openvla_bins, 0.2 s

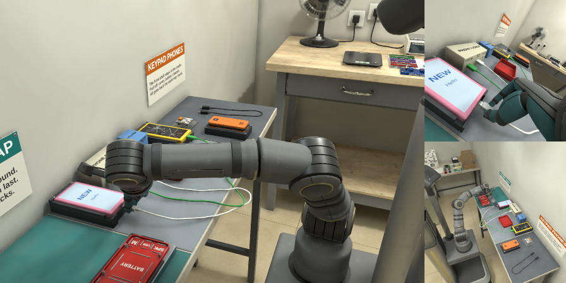R -166 132 804, -29 79 54, 36 -43 83, 4, tips 14 25 104, 13 46 106, 5 38 52. Base. Camera 1377, 0 -89 -46

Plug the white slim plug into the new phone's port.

126 129 128 128 128 128 0 128 128 128 128 128 128 128 128 128 128 128 128
